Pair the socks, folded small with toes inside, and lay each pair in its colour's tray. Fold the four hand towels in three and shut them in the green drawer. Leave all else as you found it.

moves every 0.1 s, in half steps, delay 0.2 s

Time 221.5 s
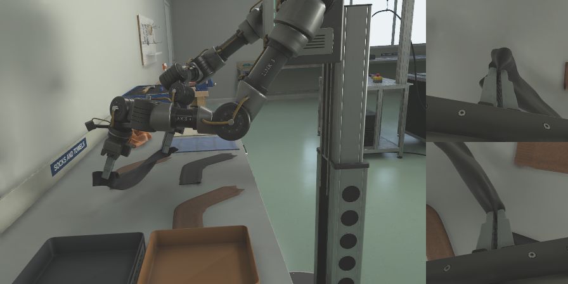C516 R451594557465591479449500586004e486529632 L414594501459591500502500600004e509552481

R524498556 L528500562502498500500
R526500558 L528498562
R526502558500498500500 L530500562500498500500
R526500558 L530500560
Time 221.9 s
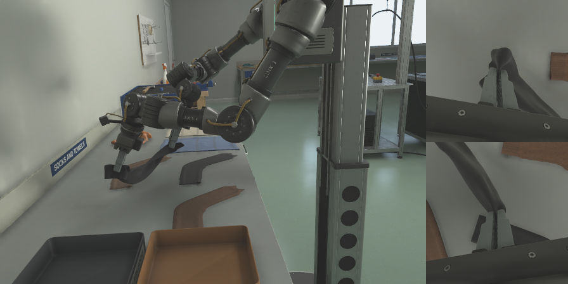C516 R456594568464590478448501586004e490530644 L420593513458591501501500600004e513555484

R528500558e526492560 L530500560
R528500558500498500500e528490560 L528500560
R526502558e538498560 L528500562502498502500
R526502558e542502558 L528498562
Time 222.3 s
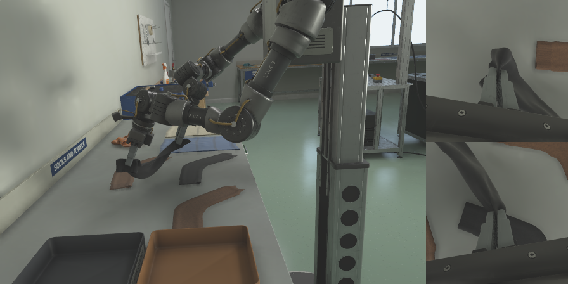C516 R461594580464590477448500585004e495529657 L426594525458591500500500600004e515556488

R528500560500498502500 L530500560
R528498560 L530500560
R528500560 L530498562
R526500560 L530498562500498500500
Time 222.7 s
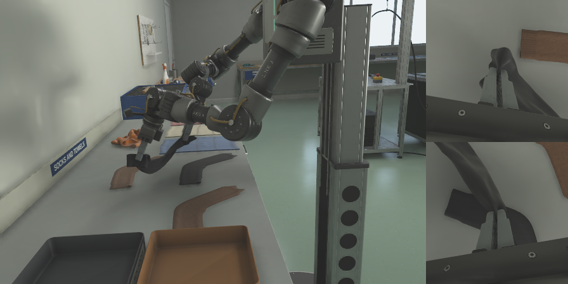C516 R466594592464590477446500584004e503529669 L432594538457590500499500600004e515557490

R526500560500498500500 L528500562
R528500562 L528500562
R528500562 L530500562
R528500562 L530500562
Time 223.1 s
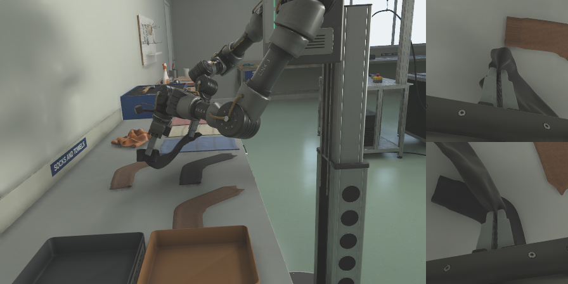C516 R472594605464590477446500584004e513526681 L438593551457590499498500600004e514556495

R528500562498498500500 L530500562500498500500
R530500564 L530498562
R530500566 L530500562
R530500566500498502500 L530498562
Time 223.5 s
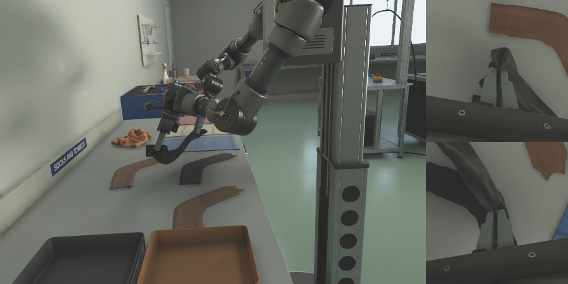C516 R477594618464590476445500584004e524520692 L444593563457590499497500600004e513554501

R528500564 L530500562500498500500
R528500564 L530500564
R526500560 L528500558
R518500540 L518498538
